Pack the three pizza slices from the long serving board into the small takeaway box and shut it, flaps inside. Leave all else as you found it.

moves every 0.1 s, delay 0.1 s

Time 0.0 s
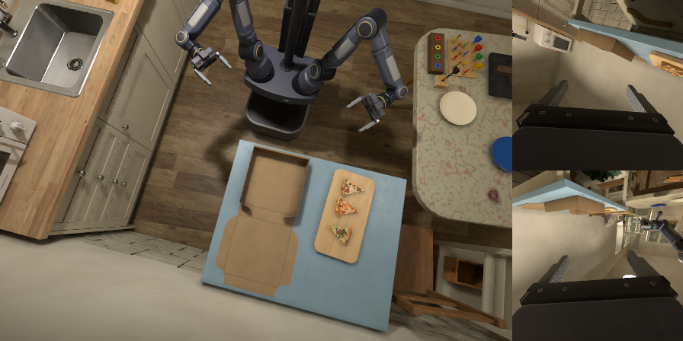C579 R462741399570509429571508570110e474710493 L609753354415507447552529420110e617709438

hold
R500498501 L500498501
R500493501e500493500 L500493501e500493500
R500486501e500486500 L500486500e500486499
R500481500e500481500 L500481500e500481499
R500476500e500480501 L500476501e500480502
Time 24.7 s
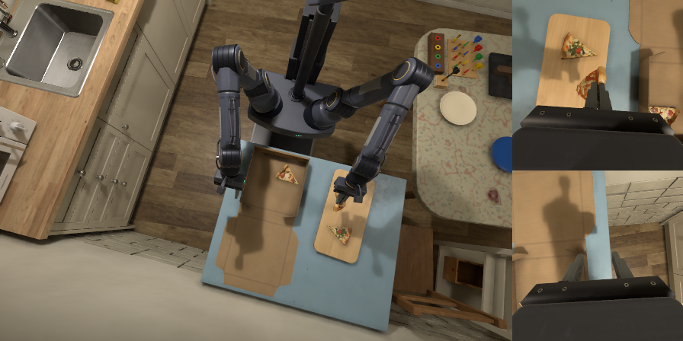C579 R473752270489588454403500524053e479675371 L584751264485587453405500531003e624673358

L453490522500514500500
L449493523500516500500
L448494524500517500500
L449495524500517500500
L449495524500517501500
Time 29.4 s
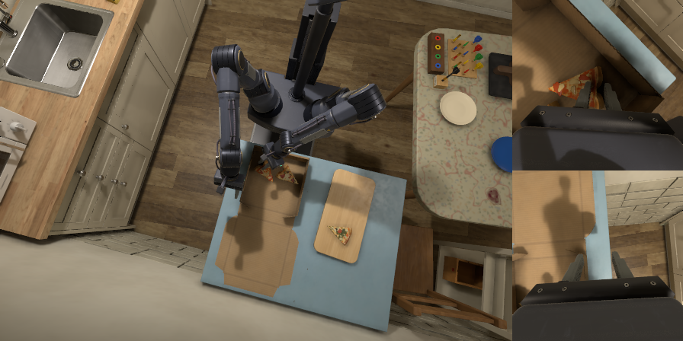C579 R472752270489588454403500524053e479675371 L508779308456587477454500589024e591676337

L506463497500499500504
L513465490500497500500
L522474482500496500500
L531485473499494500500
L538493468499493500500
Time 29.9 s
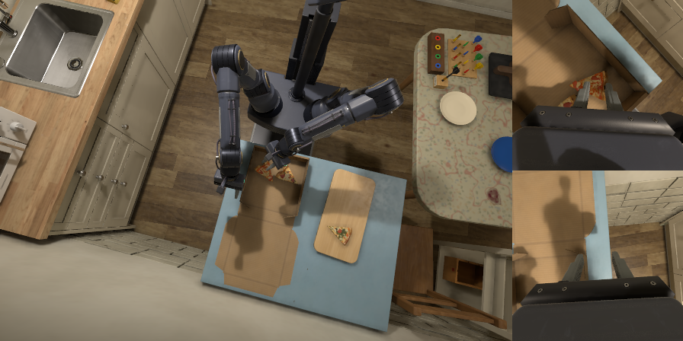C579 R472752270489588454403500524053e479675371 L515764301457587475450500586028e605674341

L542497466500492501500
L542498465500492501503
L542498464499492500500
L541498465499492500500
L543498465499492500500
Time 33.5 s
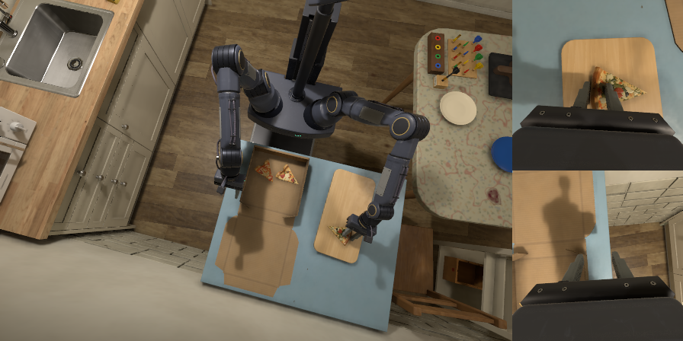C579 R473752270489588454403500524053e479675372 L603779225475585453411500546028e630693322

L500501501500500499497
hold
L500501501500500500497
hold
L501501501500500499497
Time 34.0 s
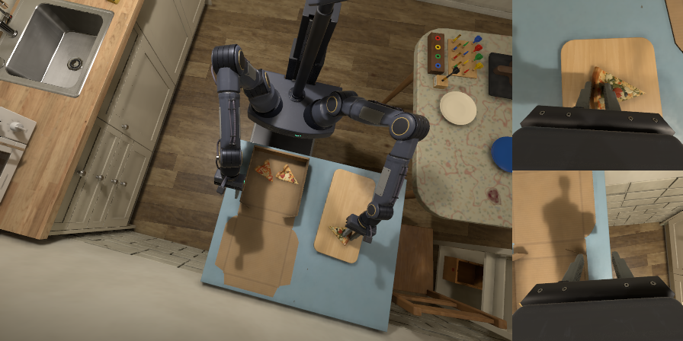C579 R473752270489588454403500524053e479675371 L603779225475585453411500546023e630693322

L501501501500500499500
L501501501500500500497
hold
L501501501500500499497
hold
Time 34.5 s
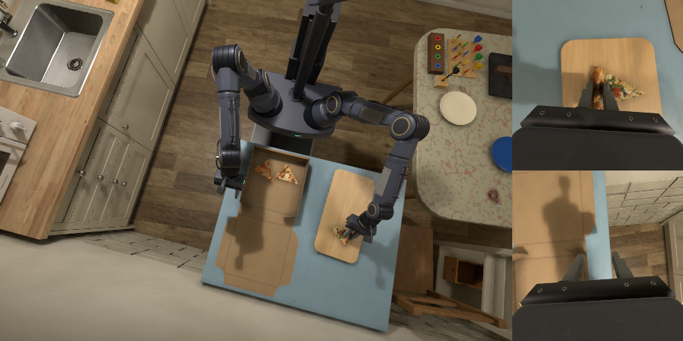C579 R473752270489588454403500524053e479675371 L603779225475585453411500546016e630693322

L501501501500500499497
hold
hold
hold
L501501501500500500497
L501501501500500500496
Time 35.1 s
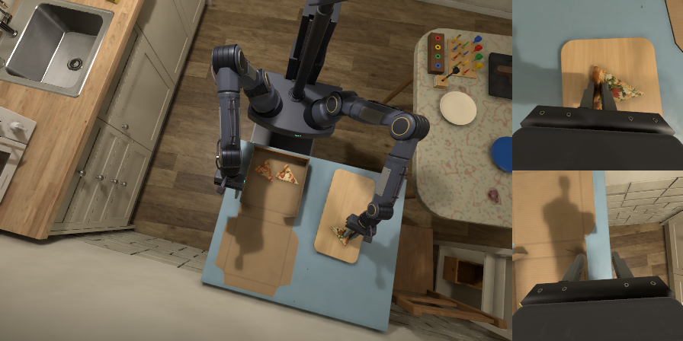C579 R472752270489588454403500524053e479675372 L603779225476585453411500546011e630693322

L500500501
L500497501
L500492501
L499481502500500499497
L496470504
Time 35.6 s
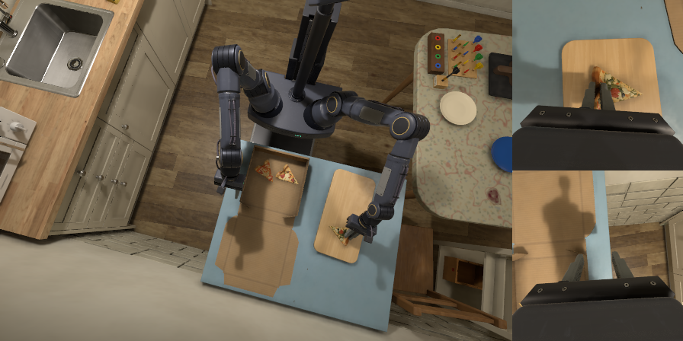C579 R473752270489588454403500524053e479675372 L603777226476585453411500546005e630691323

L492460506500500500500
L489454509
L484455512
L479462516500502500500
L472471520500503500500
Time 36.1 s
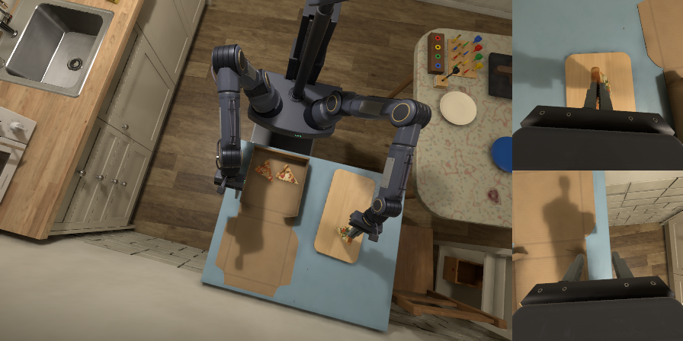C579 R473752270489588454403500524053e479675372 L596753231475585453412500547004e626683333

L466480525501504500500
L460488529501506500500
L457493531500507500500
L456495532500506500500
L456495532501506499500
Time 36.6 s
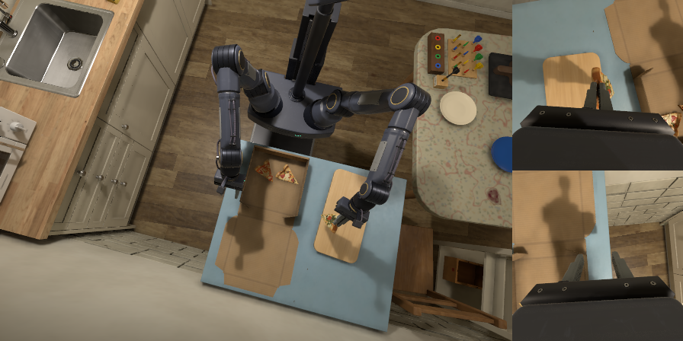C579 R473752270489588454403500524053e479675372 L577747244471585456416500555004e622677341

L457495532501507499500
L457495532501507500500
L457495532500507500500
L456495532500507500500
L456495532501506500500
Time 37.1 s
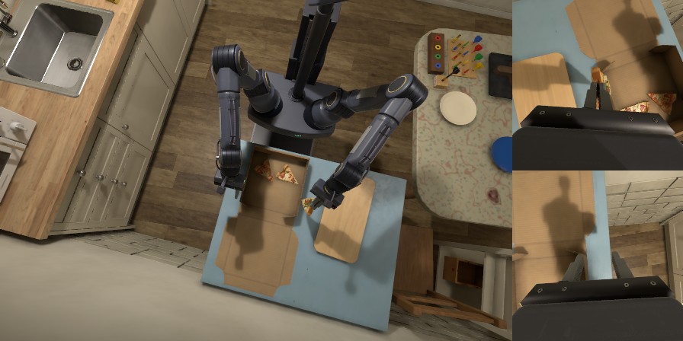C579 R472752270489588454403500524053e479675371 L553745261467586460424501564004e618675345

L456495533501506500500
L456494532501507500500
L458495531501507500500
L468497524500505500500
L477497518500503500500
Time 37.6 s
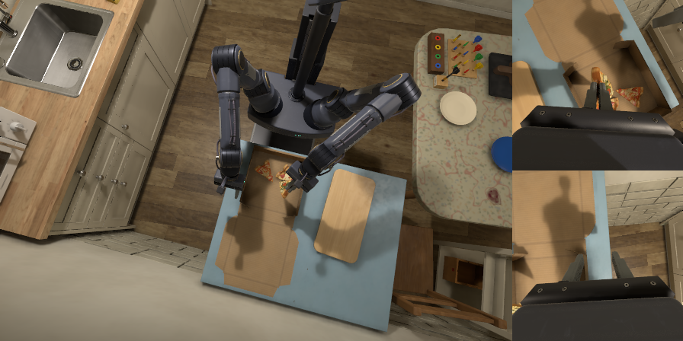C579 R472752270489588454403500524053e479675371 L530743277463587466432500573004e612674343

L488498510500502500500
hold
hold
L501499501
hold
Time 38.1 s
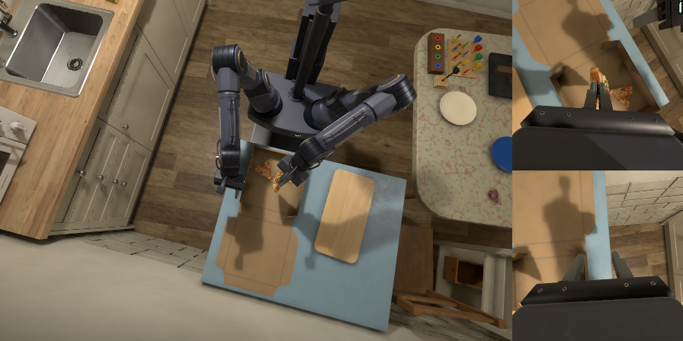C579 R472752270489588454403500524053e479675371 L525742281463587466433500574004e611674343

hold
hold
hold
hold
hold
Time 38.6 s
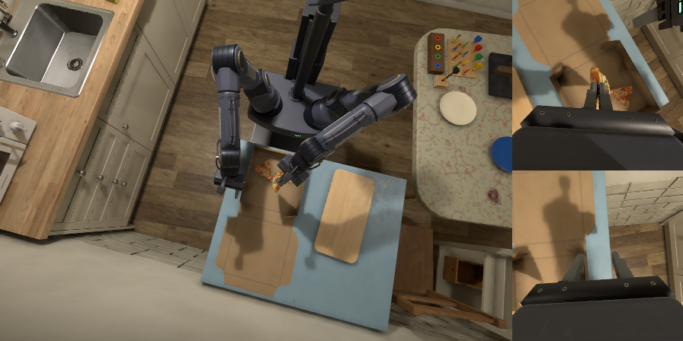C579 R472752270489588454403500524053e479675371 L525742281463587466433500575004e611674343

L500505501500500500495
L500513501
L501526501
L502536500
L505539497
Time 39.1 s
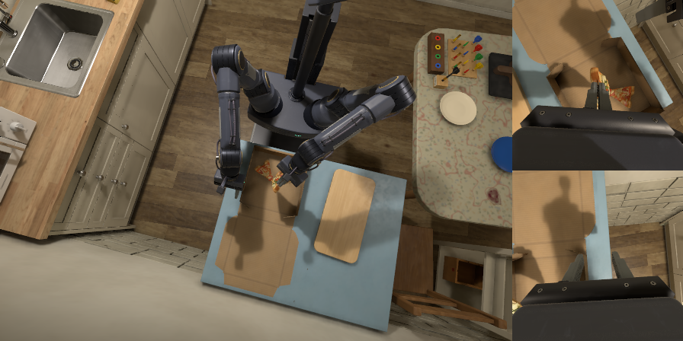C579 R472752270489588454403500524053e479675371 L525751281463587467433500575001e609675340

L508537493
L512533489
L514528486
L514525486
L512524489
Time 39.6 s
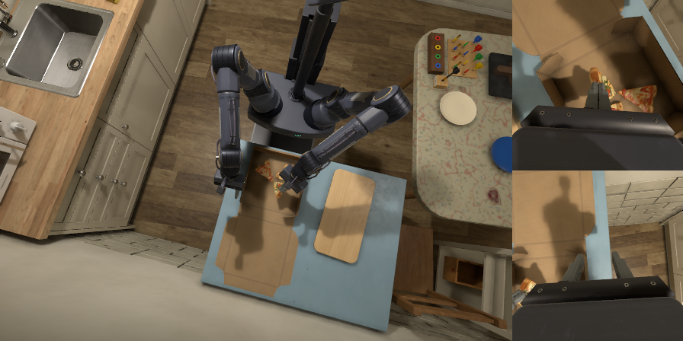C579 R472752270489588454403500524053e479675372 L531769275463587467433500575001e607678333

L509524492
L506522494e498509486
L505518496
L503512498500500500523
hold
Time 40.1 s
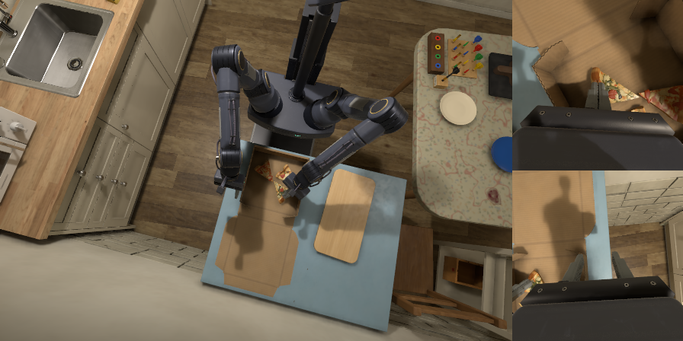C579 R472752270489588454403500524053e479675372 L534781271463587467433500575001e606682327

L501500501
hold
hold
hold
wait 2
R501500500 L500492501
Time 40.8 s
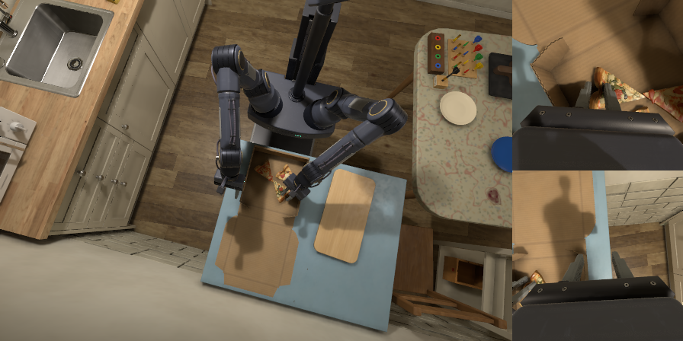C579 R472752270489588454403500524053e479675372 L535782271463587467433500575024e606682327

R502501498 L500482501500500500504
R503502496 L501470498500499500500
R504504493501500500500 L501462495500497500509
R506507490 L503466489501494500500
R507509488501500500500 L504475481501490499511
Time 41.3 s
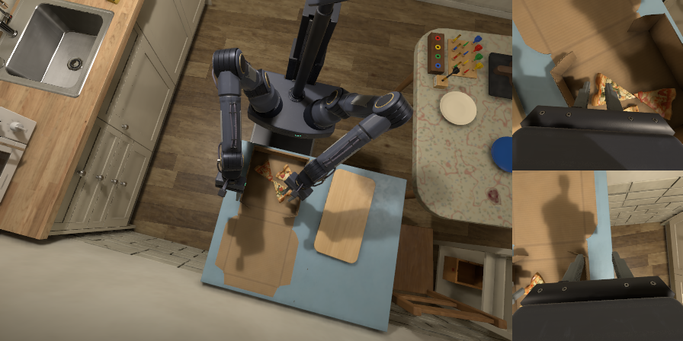C579 R474754267489589455403500524053e480676367 L535767268465587465430500571033e610679332

R508510485501500500500 L506487473502486499500
R508511483502500500500 L507495468502483499506
R509512482 L508499465502482499500
R509512483501501499500 L508499465502481498506
R508509486501501499500 L508500466502482498500
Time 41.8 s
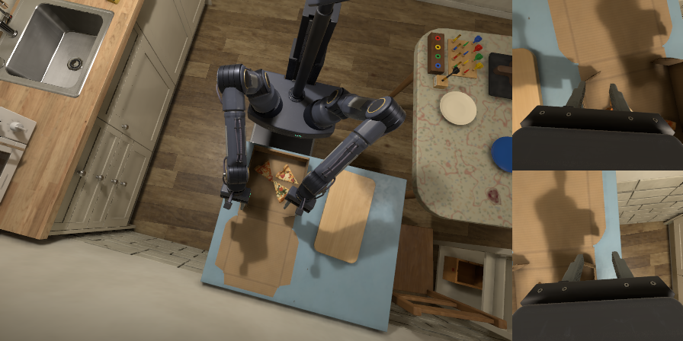C579 R479761257489590458403500525053e483681356 L539764250479589461411499546051e602682326

R506507488 L508499467501483499503
R505505492 L507500473501485499500
R503503496 L505499481501489499500
R501500499500499500500 L502499491
R500500500 L501499498
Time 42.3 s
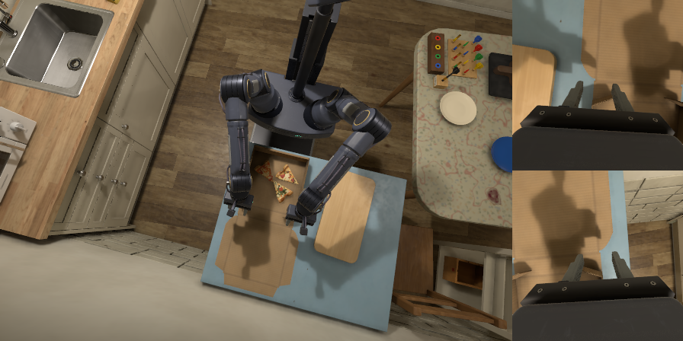C579 R481764253490591459403500525053e484683351 L542764238489591459403500525054e595686320

R501500501500500500500
R501499501
R500500501 L500500501500499500500
R500503501 L500504501
R500509501 L500509501
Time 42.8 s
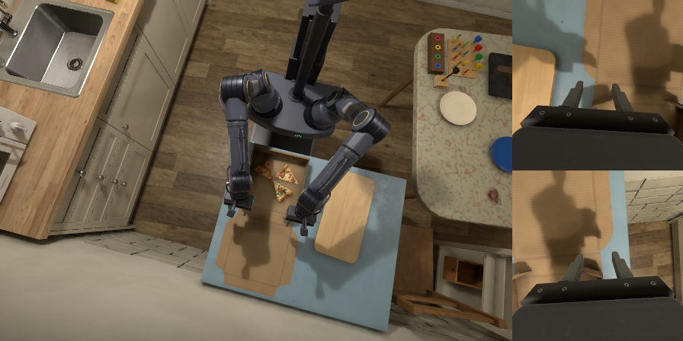C579 R481765253490591459403500525053e484684351 L542765238490591459403500524054e594687320

R500517501 L501518501
R501524502 L500524501
R504523504 L499523505
R507517508 L498517511
R510508514 L498508518
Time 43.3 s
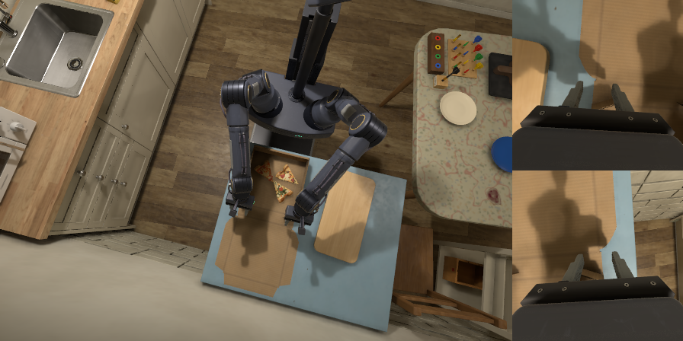C579 R482776254489591459403500525053e486685348 L541776240490591459403500524054e592688318

R511501519 L500502522
R507499522 L504499522
R503499523 L508499522
R500500523 L511499520
R499500523 L512499520
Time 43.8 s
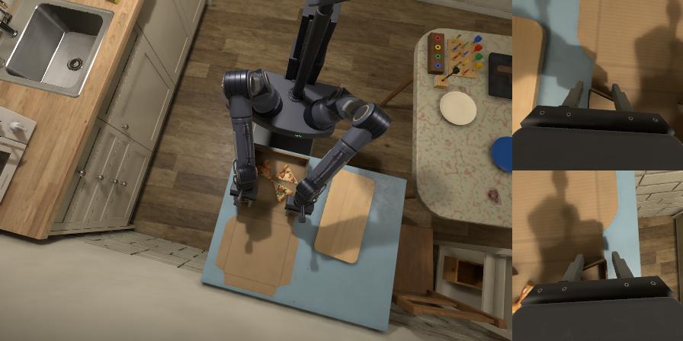C579 R485776266490590459403500525053e487680356 L544776251490591459403500524054e595683325

R498500519 L510500515
R498499513 L507500510
R499499507 L504499505
L502499503
hold
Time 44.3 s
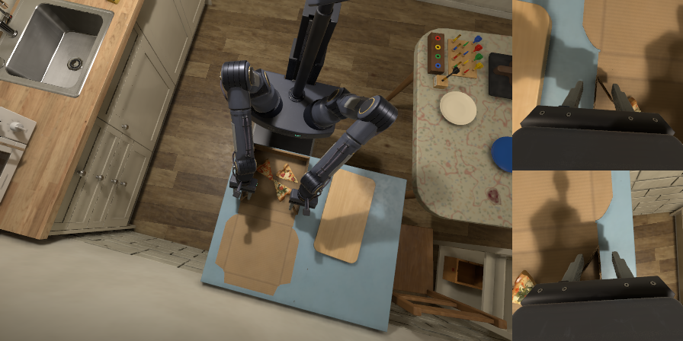C579 R485776271490591459403500525053e486678360 L547776255490591459403500524054e598680329

R500499501500500500460 L500500501500500500460
R500499501500500500460 L500499501500500500460
R500499501500500500460 L500499501500500500460
R500499501500500500460
R500500500500500500465
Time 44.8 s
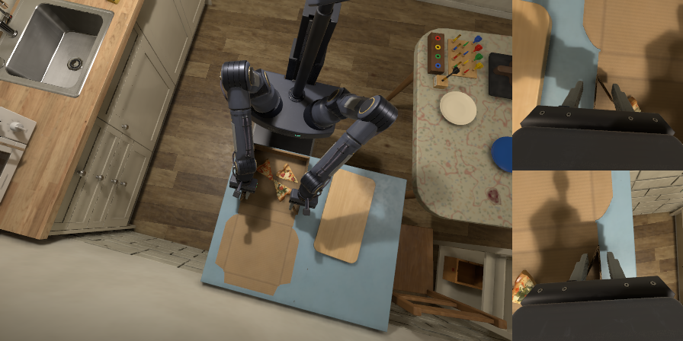C579 R485776271490591459403500525020e486678360 L547776255490591459403500524043e598680329

R500500500 L501500500499500500460
L501500500499500500472
hold
L500499501
hold
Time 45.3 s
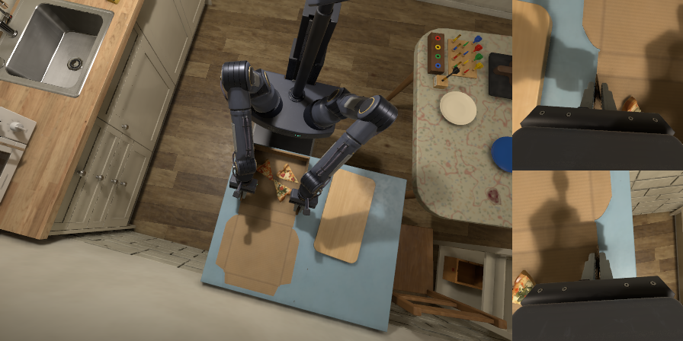C579 R484776271489591459403500525007e486678360 L548776255490590459403500524008e598680329

hold
hold
R501500501500500500510 L499499501500501500509
R501500501500500500509
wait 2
R499496501 L501496501
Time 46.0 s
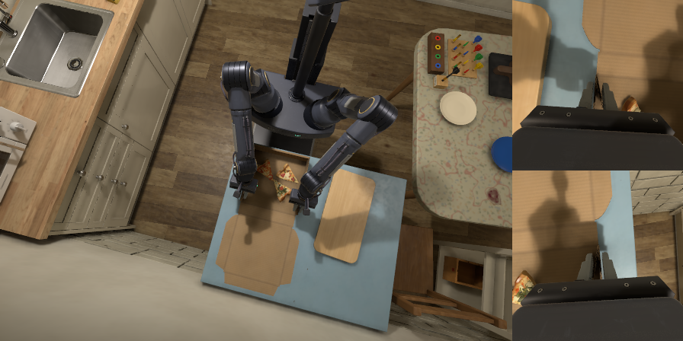C579 R485776271489591459403500525016e486678360 L547776255489590459403500525016e598680329

R499490501 L501491501
R499484498499500500515 L500484498500500500515
R499478491 L498478492
R497480481498500500540 L495480481499499501535
R493487469497500499540 L491487469497499502500
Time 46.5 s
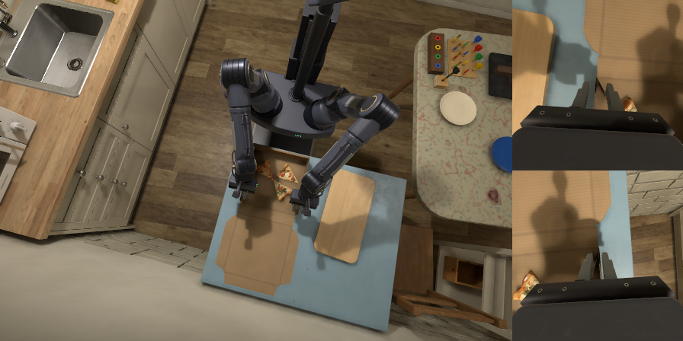C579 R484769268489590458403500525027e485678361 L547769253489590459403500525038e599680329

R491496458496500499540 L488496459496500503540e492517475
R490502451495500499540 L486503453496500503540
R490509450494500499540 L487510451496500503536
R489517453495500500532 L487517454496500503500
R489522459496500500500 L490522459496500502500
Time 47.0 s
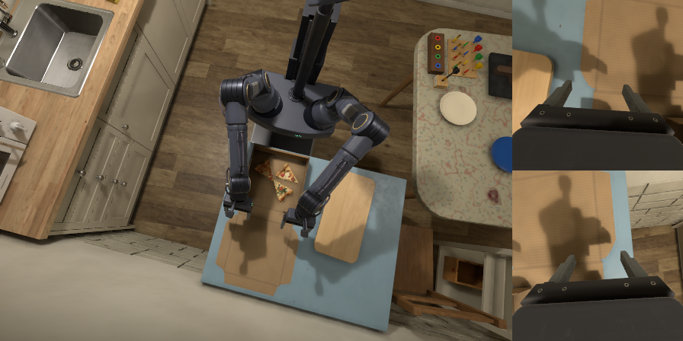C579 R479770244491587452403504525099e484690343 L540770229485587453403496524109e592693313

R492525467496500500500 L492525467496500501500
R494523478497500501500 L495523478
R497518489 L497518488498500501500
R499511496 L499511496
R500507500499500500500 L500507500
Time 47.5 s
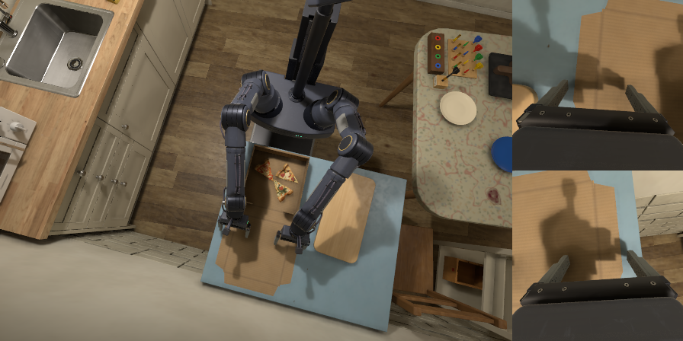C579 R475782230490585448403504525110e483701333 L537782215484585450403495524110e587703305

R500504501 L501504501
hold
R500502501
hold
hold
R502501500 L498503502
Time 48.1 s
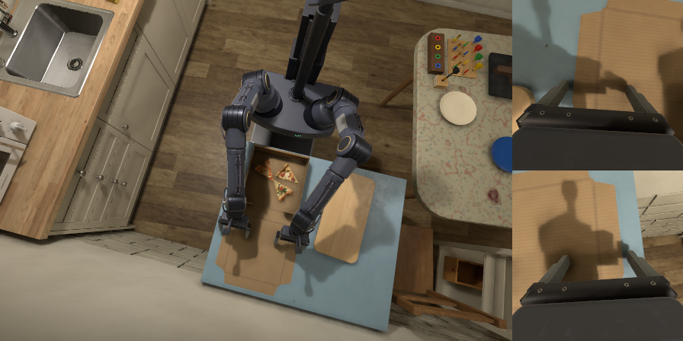C579 R475783230490585448403504525110e484701333 L537783215484584449403496524110e586703305

R505501500 L495502503
R511501498 L489502504
R516501497 L483501506
R517500497 L482500506
R519499497500499499500 L480500507500501501500
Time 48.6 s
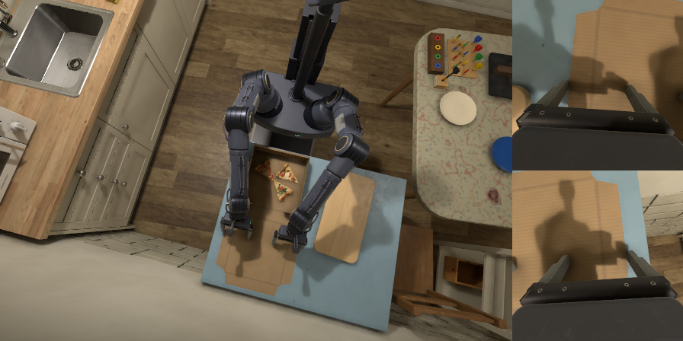C579 R478783230488585448403502526110e487701332 L535783215486585449403498523110e584704306

R522498496500498501500 L477499508500501499500
R524497496500498502500 L475498508500502497500
R525497496501498503500 L474497509499502497500
R526496496501498502500 L474496509499502498500
R525497496500497500500 L474497509500503500500
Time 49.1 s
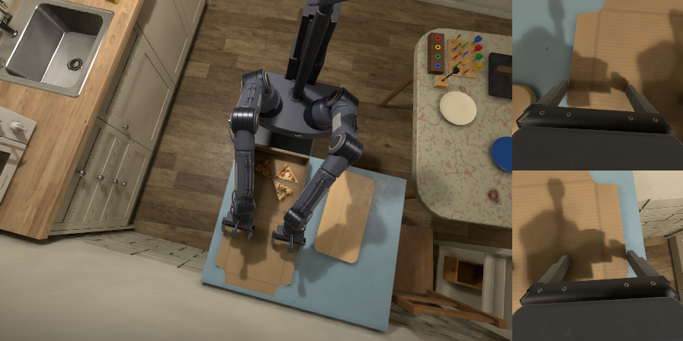C579 R478782229478585451404491527110e493702330 L534781215496584447403509521110e577704307

R524497497 L476498509
R517500498498497494500 L483501507501503507500
R509503500497498490500 L491504505502503511500
R502504502497498488500 L498505503503503513500
R497502503497498488500 L502503502503502512500
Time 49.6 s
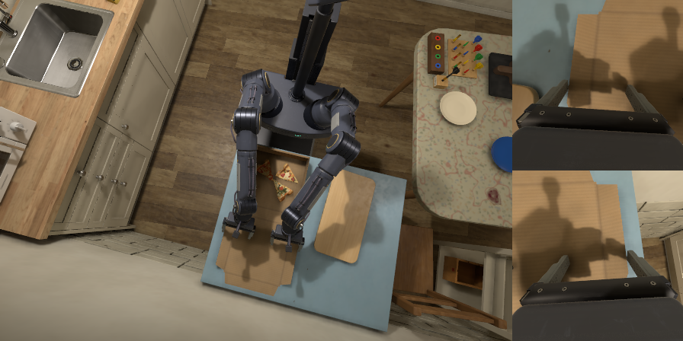C579 R478782229481585450404494526110e490701332 L534782215493584447403506523110e581703307

R496502502498499492500 L503502502502501508500
R498503502499500496500 L502503502502501505500
R504502500499500498500 L497502502
R508500499 L493500502500500500500
R511500498500500500500 L488500504
